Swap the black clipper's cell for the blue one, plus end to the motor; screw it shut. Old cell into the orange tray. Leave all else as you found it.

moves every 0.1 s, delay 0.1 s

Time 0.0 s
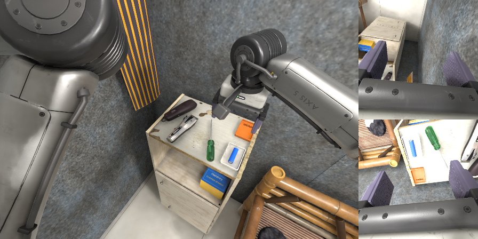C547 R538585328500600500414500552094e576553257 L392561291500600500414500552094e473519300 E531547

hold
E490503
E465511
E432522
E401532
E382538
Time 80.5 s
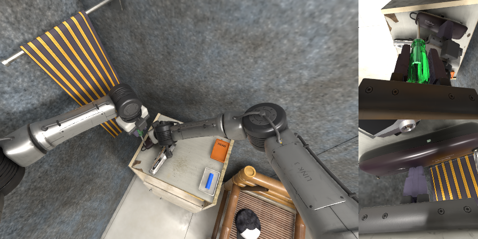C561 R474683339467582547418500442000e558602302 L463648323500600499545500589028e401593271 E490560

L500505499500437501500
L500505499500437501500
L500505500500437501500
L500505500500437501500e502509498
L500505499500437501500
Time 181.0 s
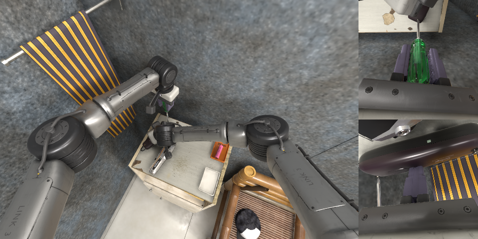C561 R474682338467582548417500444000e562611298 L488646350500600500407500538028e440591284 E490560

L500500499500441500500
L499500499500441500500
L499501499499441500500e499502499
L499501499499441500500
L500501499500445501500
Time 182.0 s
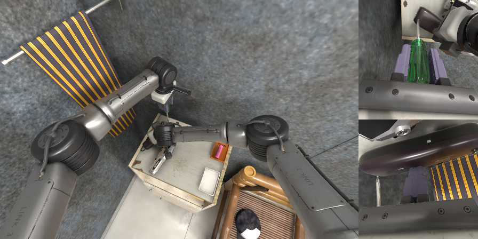C561 R474682338467582548417500444000e562611298 L488646350501600500452500412028e440593284 E490560

L500505499500548500500e501497501
L500505499500557500500e501496501
L500505499500559500500e501497501
L501505499501559500500e501498501
L501505499500559500500
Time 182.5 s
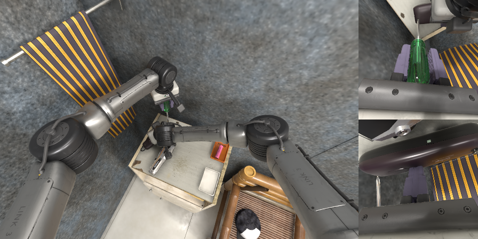C561 R474682338467582548417500444000e562611298 L488646350501600499402500480028e440591284 E490560

L501505499500559500500
L501505499500560500500
L500505498501560500500
L500505498501559500500e499498501
L500505498500559500500e500496501
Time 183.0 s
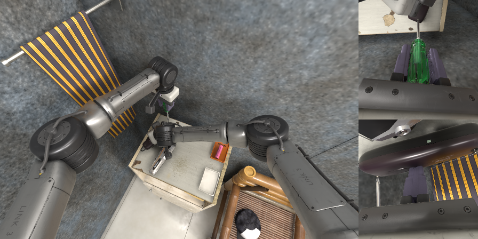C561 R474683338467582548417500444000e562611298 L489646350500600500434501575028e440590285 E490560

L500505498500559500500e501498501
L500505498501559500500
L500505498501560500500
L500505498500560500500
L500505498500559500500e500498500
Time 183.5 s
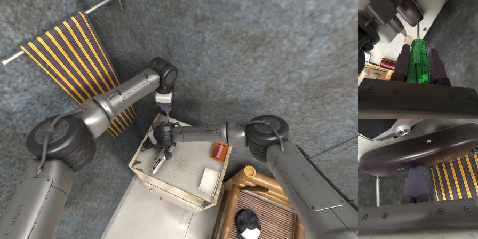C561 R474683338467582548417500444000e562611298 L489646349501600499533500594028e440589285 E490560

L500505498501559500500e498498500
L499505498501556500500e499500501
L500505498500536500500e499500499
L500505499500515500500
hold
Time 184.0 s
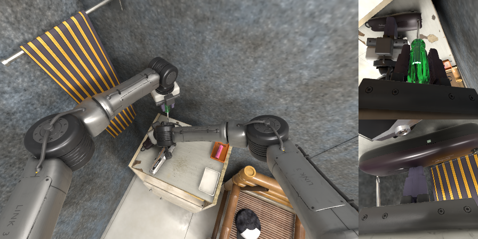C561 R474682338467582548417500444000e562611298 L489646349500600499592500540028e440588285 E490560

hold
L500503498
L499501498
L498497499500496500500
L495494499500488500500
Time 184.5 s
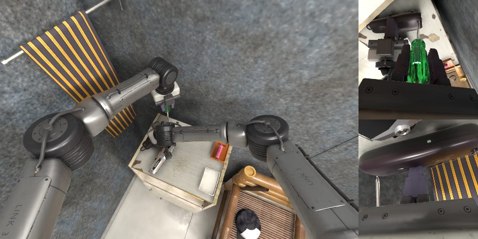C561 R474682338467582548417500444000e562611298 L489646349501600500592500540028e439587285 E490560

L490493500500474501500
L486495500499462501500
L484497500499453500500
L482499500500448500500e484499497
L480499499500446500500e482498497
